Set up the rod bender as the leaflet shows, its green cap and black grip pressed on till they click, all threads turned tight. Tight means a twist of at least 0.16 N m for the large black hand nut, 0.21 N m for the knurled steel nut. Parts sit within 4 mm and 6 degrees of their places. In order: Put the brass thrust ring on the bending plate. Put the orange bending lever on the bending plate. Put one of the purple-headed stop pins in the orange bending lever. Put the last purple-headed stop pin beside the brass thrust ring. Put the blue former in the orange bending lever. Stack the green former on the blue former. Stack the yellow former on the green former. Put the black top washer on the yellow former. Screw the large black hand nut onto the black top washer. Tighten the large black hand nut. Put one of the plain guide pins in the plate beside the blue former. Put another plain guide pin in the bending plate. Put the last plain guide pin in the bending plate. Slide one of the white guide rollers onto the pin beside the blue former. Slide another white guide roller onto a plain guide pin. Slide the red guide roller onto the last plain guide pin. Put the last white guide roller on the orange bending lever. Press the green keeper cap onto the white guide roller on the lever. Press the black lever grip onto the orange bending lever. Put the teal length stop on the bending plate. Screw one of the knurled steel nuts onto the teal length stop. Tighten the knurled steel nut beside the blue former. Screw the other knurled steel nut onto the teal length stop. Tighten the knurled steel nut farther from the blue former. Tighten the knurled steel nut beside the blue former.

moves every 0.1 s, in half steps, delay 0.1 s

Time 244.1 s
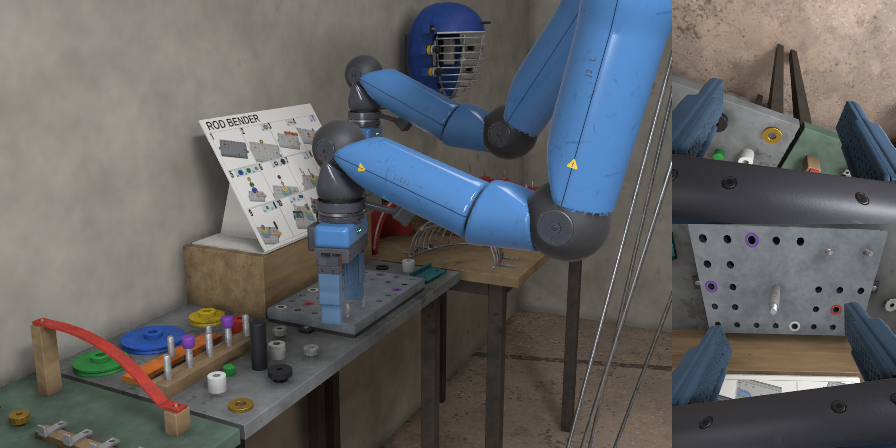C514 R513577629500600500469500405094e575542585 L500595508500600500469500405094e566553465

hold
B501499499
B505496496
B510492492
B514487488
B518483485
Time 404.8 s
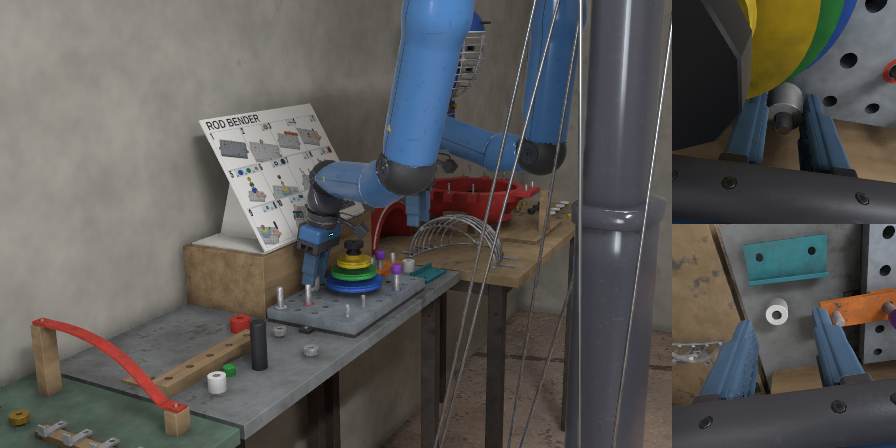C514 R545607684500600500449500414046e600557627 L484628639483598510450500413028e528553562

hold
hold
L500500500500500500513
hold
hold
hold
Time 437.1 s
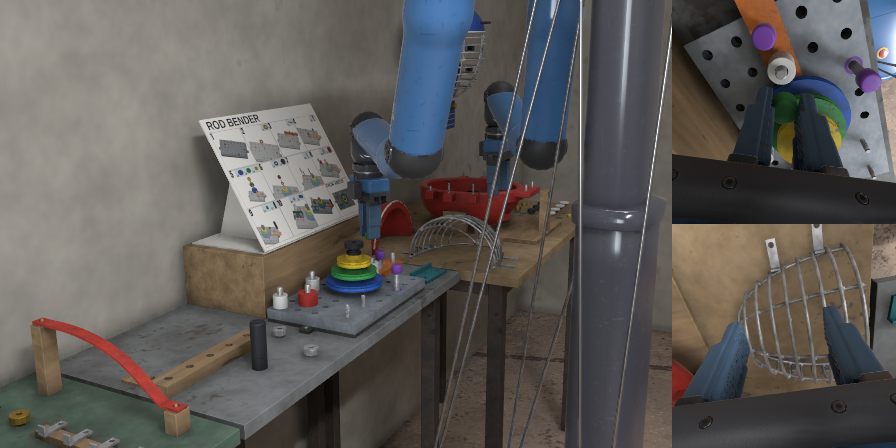C514 R598595714500600499450500414062e603556637 L517610654500600500548500412021e532548575

L500522500
L499506497500500500500
hold
L500500500
hold
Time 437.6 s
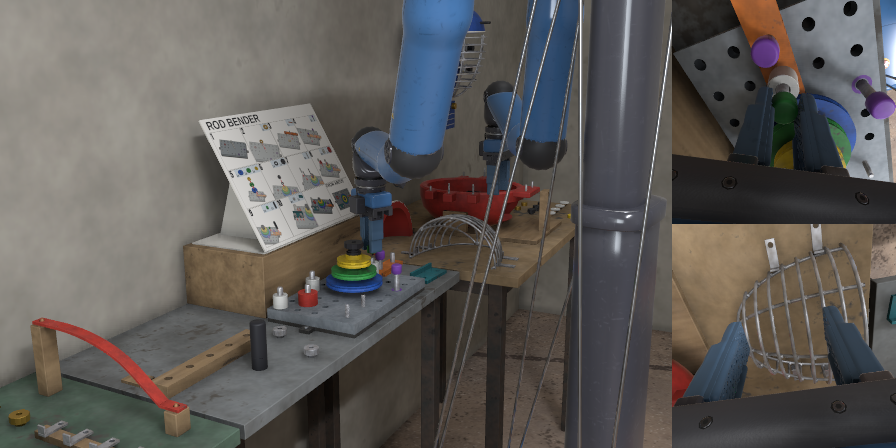C514 R598595714500600499450500414062e603556637 L517614654500600501549500413021e532548575

L499508502
L499514502
L499518502
L500518500
L500514500
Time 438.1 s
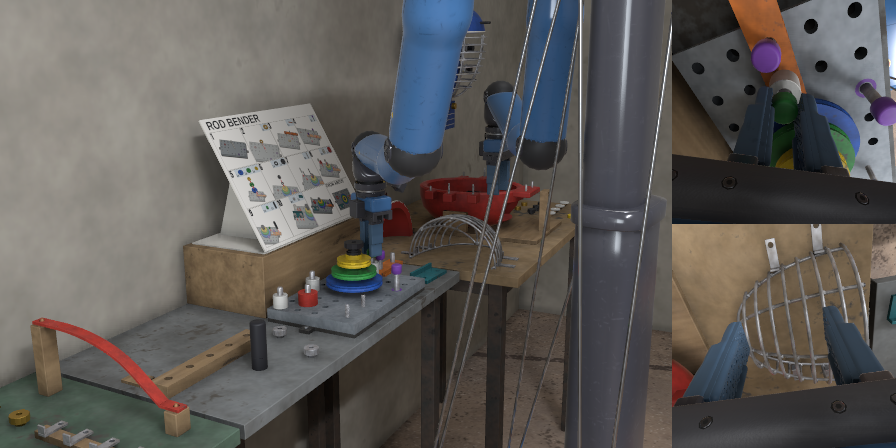C514 R598595714500600499450500414062e603556637 L517618654500600500549500413021e532548576

L500512500
hold
hold
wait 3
L500506500
L500512500
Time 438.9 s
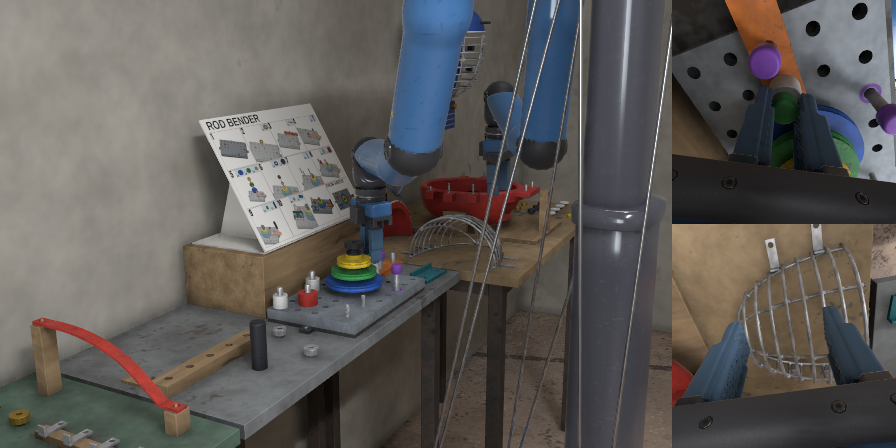C514 R598595714500600499450500414062e603556637 L517619654500600501549500413021e532547577

L500516500
L500522500
L498524499
L498528499
L498530499
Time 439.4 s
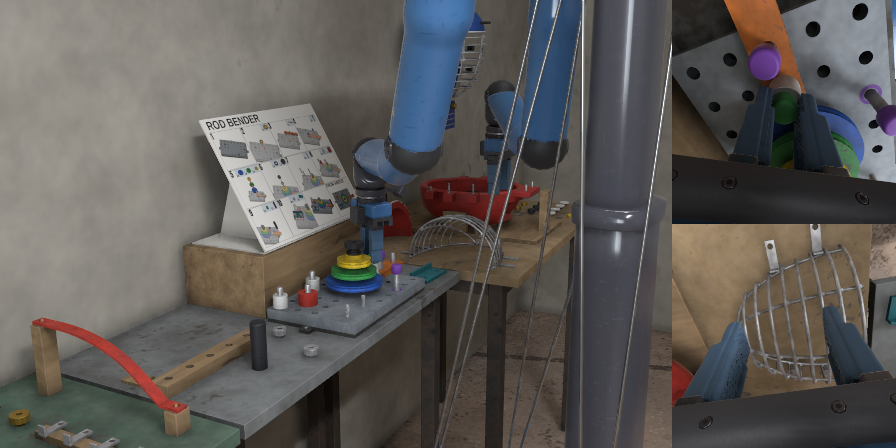C514 R598595713500600500450500414062e603556637 L517620654500600501549501413021e532547578

hold
hold
L498522499498500499500
L498512499
L498504499
L500496500
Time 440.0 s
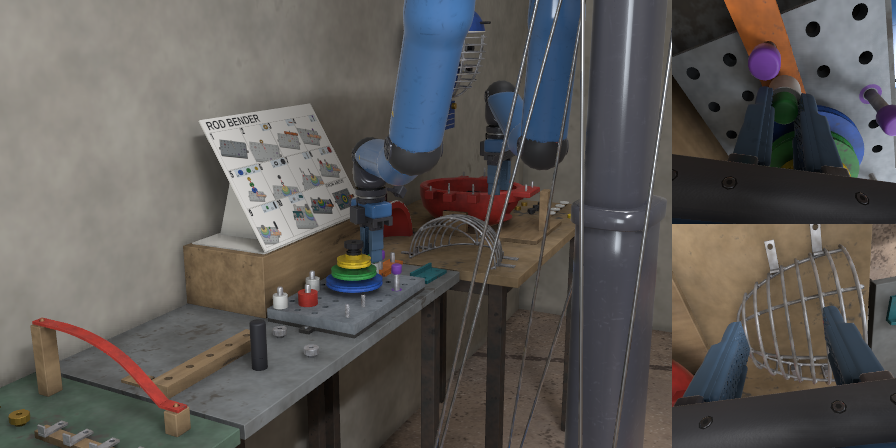C514 R598595713500600499450500414062e603557637 L517620654500600500549500413021e532548577

L500494500
hold
hold
hold
L500494500500500500512
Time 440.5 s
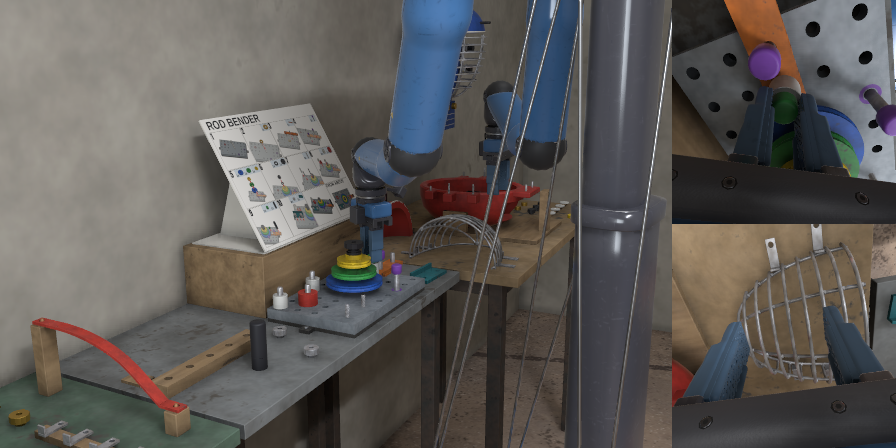C514 R598595714500600499450500414062e603556637 L517620654500600500549500413021e532548577

hold
hold
hold
hold
L499502497
L498500499
